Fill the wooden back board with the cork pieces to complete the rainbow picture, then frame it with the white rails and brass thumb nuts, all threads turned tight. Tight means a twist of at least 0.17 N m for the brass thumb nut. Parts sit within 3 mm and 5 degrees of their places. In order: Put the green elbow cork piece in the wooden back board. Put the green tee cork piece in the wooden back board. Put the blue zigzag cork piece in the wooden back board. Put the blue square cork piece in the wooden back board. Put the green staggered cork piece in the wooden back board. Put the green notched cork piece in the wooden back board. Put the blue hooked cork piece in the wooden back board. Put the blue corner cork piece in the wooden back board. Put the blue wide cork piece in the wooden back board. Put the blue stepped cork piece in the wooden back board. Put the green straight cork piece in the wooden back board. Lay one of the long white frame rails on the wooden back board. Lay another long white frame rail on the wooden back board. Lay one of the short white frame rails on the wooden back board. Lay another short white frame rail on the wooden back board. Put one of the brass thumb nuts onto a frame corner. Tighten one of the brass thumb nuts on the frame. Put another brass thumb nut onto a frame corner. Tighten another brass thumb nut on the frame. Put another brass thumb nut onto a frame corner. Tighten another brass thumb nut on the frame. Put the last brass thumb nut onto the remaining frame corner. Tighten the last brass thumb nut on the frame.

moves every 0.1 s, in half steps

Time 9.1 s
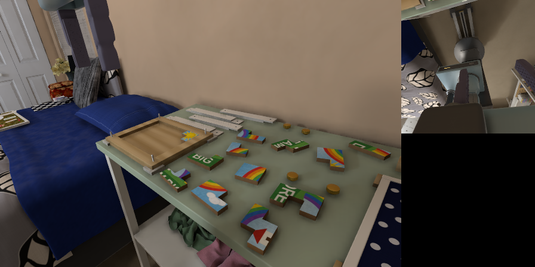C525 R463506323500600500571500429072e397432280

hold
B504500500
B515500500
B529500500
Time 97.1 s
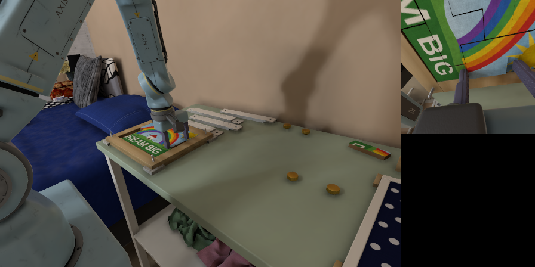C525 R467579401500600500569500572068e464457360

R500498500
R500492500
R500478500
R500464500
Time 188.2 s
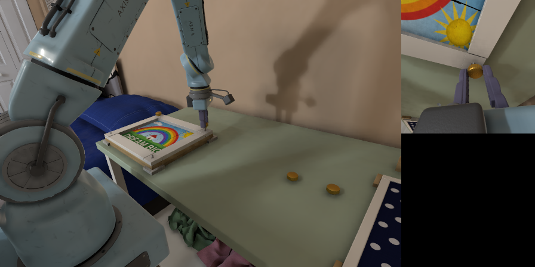C525 R495571417500600500525500597023e487457365

R501508498
R500508500
R500508500
R500508500
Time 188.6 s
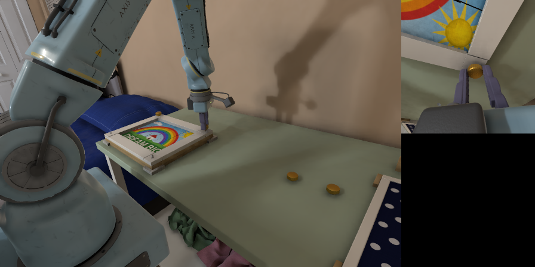C525 R495573417499600500525500597023e487458365

hold
hold
R497502501500526500505
R495500502500554500500
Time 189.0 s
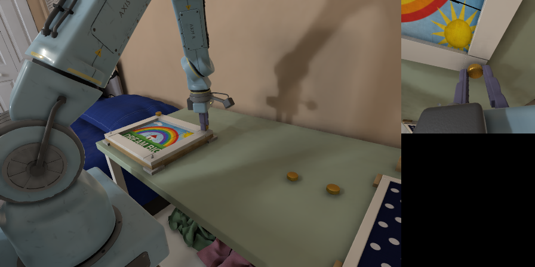C525 R495573417499600501533499595023e487458366

R494500504498578499500
R494500506498598499500
R493500508500606500500
R494500511500608500500
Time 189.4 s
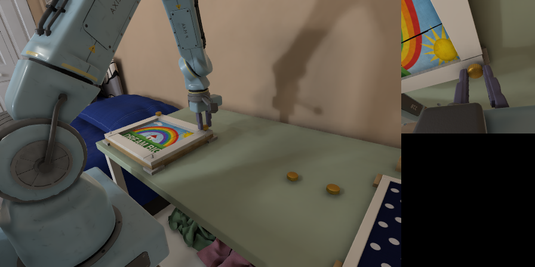C525 R494573418500600500580500561023e480457370

R498500512500608500500
R500500511500608500500
R502500511500606500500
R503500510498606499500
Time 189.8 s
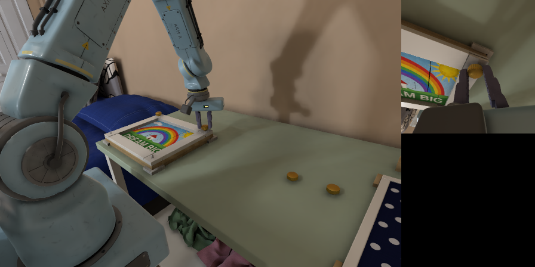C525 R493574421499600501596501473023e472457376

R506500508498608499500
R508500507500608500500
R509500505500606500500
R509500503500606500500
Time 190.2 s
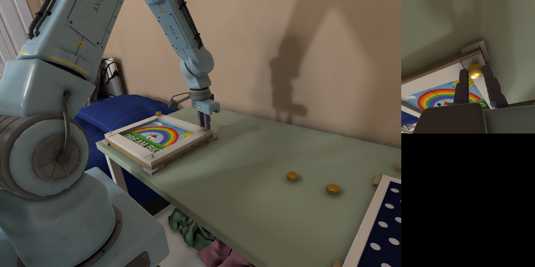C525 R495574422500600500546500411023e465458381

R510500501500606500500
R511500500498608499500
R510500497498608499500
R510500497500606500500
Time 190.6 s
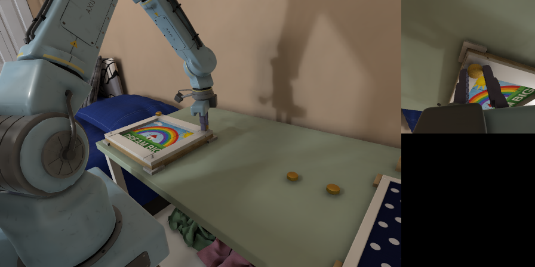C525 R497574422500600500466500406023e458460386

R508500494500608500500
R507500492500606500500
R505500491500608500500
R503500491500606500500
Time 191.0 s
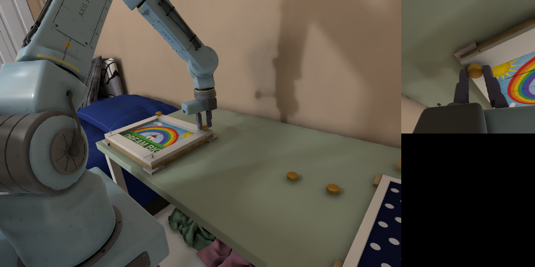C525 R498574421500600500413500451023e451463392

R500500489500606500500
R499500491500604500500
R496500492500586500500
R498500495500560500500
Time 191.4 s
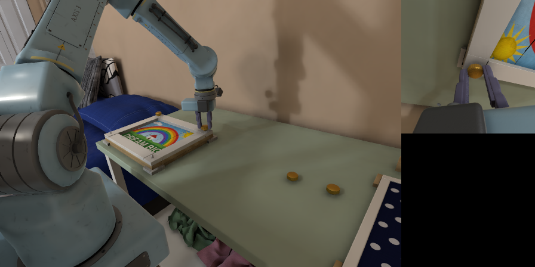C525 R499574419500600500406500534023e443467397

R501500498500510500500
R503500503500460500510
R504500508500420500507
R503500510500398500500
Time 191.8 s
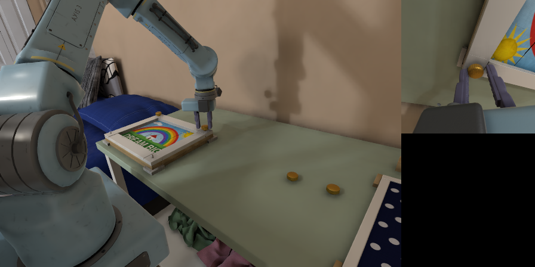C525 R499574419500600500403500523028e445466395

R502498511500390500500
R498498512500392500500
R494500513500390500500
R492500510500390500500
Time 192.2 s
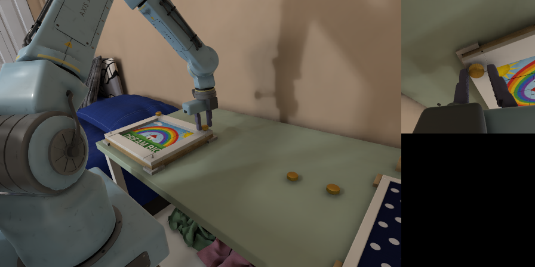C525 R499574422500600500424500435030e454462390

R488500509500390500500
R487500506500392500500
R487500502500390500500
R487500500500392500500
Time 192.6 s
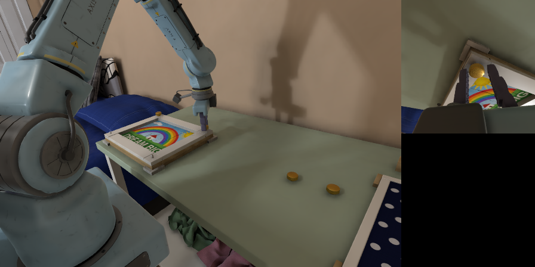C525 R496574423500600500487500401030e461459385

R488500498500390500500
R487500494498390499500
R490500492500392500500
R491500490500390500500
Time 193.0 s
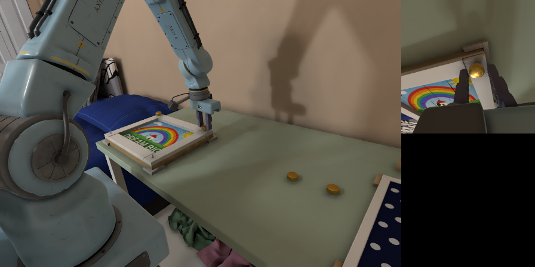C525 R493574422500600500573500432030e468457379

R494500487500392500500
R494500487500390500500
R500500487500392500500
R502500488500392500500
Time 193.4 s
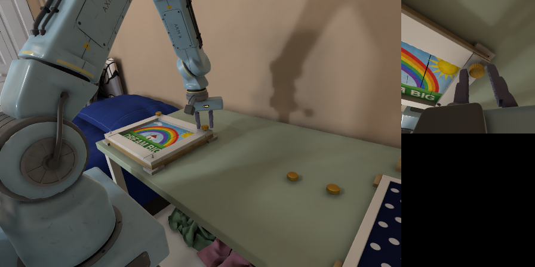C525 R493574420500600500600500508030e475456374

R505500487500390500500
R506500487500390500500
R510500491500390500500
R511500493500392500500
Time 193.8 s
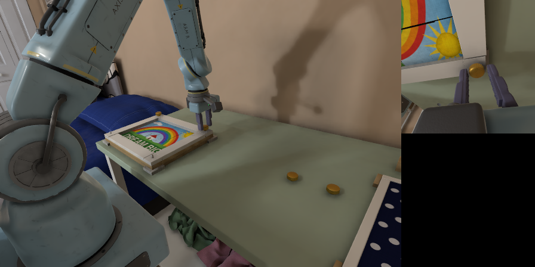C525 R494573417500600500568500573030e483457368

R513500494499390502500
R512502496499390502500
R513500500500392500500
R512500502500394500500
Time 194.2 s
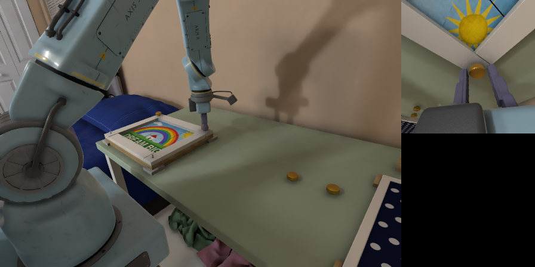C525 R497573416500600500482500598030e492460363

R509500505500410500500
R506500506502432501500
R502500505500464500500
hold
